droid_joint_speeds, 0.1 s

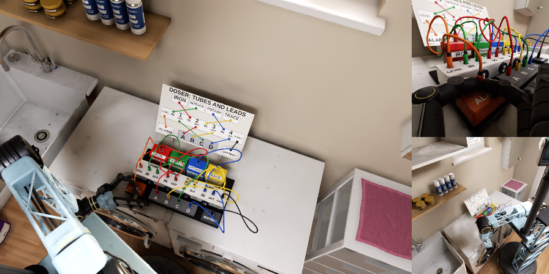R joints -83 88 -1 103 105 -86 101, 379 339 55, 92 -39 0, -39 -92 0, 4, tips 0 -15 158, 30 108 170, 0 12 161, -30 96 176. Torso joints 755. Base. Camera 169 -161 1401, 39 28 -88, 64 -76 5

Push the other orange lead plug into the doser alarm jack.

[0.00, 0.00, 0.00, 0.00, 0.00, 0.00, 0.00, 1.00, 0.000, -0.055, 0.030, 0.000, 0.000, 0.000, 0.000, 0.090, 0.050, 0.000, 0.000, 0.000, 0.000, 0.000, 0.000, 0.00]
